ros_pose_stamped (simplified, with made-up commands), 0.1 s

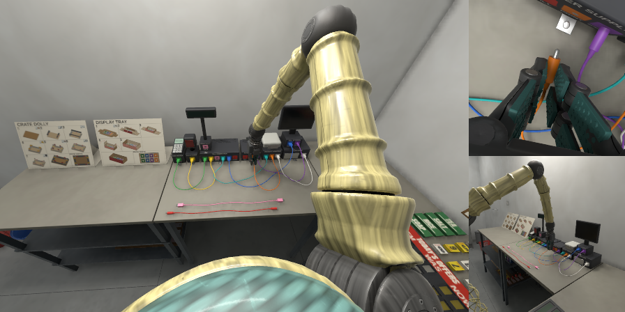R 713 -471 77, 5 -1 -100, -30 -95 0, 11. Base. Head -27 42. Camera 124 -40 762, 66 -34 -67, -46 -89 0
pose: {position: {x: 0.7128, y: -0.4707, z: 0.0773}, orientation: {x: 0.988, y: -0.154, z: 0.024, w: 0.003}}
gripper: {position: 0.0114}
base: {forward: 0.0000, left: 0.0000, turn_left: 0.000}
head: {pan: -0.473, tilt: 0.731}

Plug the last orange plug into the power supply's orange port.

pose: {position: {x: 0.7242, y: -0.4779, z: 0.0568}, orientation: {x: 0.979, y: -0.201, z: 0.028, w: 0.005}}
gripper: {position: 0.0004}
base: {forward: -0.0001, left: 0.0000, turn_left: 0.000}
